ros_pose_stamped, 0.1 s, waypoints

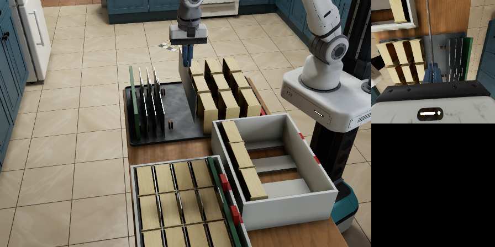R 632 -83 269, 3 -2 -100, 93 -38 3, 2. Base. Camera 1212 848 876, -41 -67 -62, -85 53 0
pose: {position: {x: 0.6322, y: -0.0833, z: 0.2687}, orientation: {x: 0.830, y: 0.558, z: 0.006, w: 0.014}}
gripper: {position: 0.0018}
base: {forward: 0.0000, left: 0.0000, turn_left: 0.000}

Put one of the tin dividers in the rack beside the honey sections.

pose: {position: {x: 0.6261, y: 0.0180, z: 0.2660}, orientation: {x: 0.830, y: 0.558, z: 0.008, w: 0.011}}
gripper: {position: 0.0001}
base: {forward: -0.0007, left: 0.0000, turn_left: 0.000}
